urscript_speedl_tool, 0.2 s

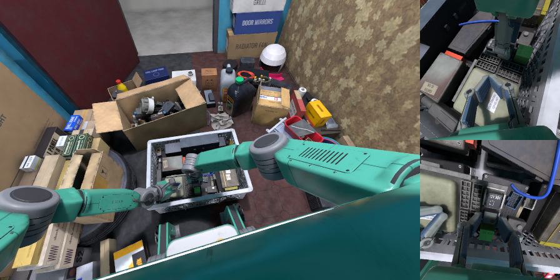R -70 847 285, 0 100 0, 99 0 15, 33. L -156 843 273, 50 73 47, 68 1 -73, 0. Base. Head -15 57. Camera 1027, 0 84 54, 100 0 0

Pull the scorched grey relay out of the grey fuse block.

speedl(in_tool([0.000, 0.000, 0.031, 0.00, 0.00, 0.00]), a=5) # right
rq_move(183) # right
speedl(in_tool([0.001, -0.001, -0.001, 0.00, 0.00, 0.00]), a=5) # left
rq_move(255) # left
set_base([0.000, 0.000, 0.00])
set_head([0.00, 0.00])
